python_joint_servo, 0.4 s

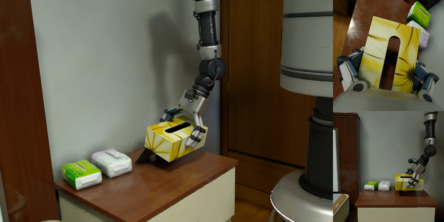R joints -22 92 93 141 37 -34, 421 262 100, 22 50 -84, 97 -1 26, 112. Torso joints 59. Camera -295 1085 472, 65 -71 -25, -74 -67 -4
arm.servo_j([-0.382, 1.604, 1.628, 2.459, 0.646, -0.589])
arm.gripper.move(0.112)
torso.move(0.059)

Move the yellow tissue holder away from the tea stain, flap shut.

arm.servo_j([-0.571, 1.448, 1.715, 2.366, 0.553, -0.257])
arm.gripper.move(0.107)
